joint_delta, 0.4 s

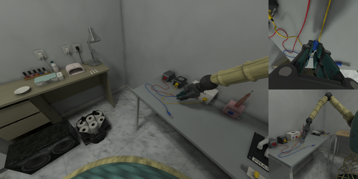R joints 140 24 17 114 -21 -15 93, 735 -143 85, 26 39 -88, -94 -12 -33, 12. Torso joints 548. Base. Camera 130 27 605, 72 24 -65, 32 -95 0

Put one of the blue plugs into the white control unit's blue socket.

R441602557458368481281488 B500500500
